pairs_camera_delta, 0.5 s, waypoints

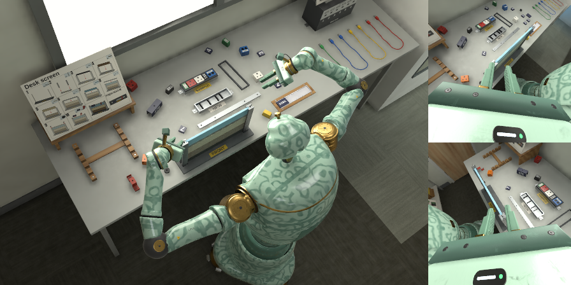R 216 -257 1852, -79 44 43, -24 -87 44, 23. L -146 -3 1684, 26 -32 91, 91 38 -13, 23. Base. Camera 2642, 8 -46 -88

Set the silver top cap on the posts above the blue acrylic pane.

R: position x=+0 y=+0 z=+0 | L: position x=+0 y=+0 z=+0 | base forward=+11 left=-122 turn_left=+10.5
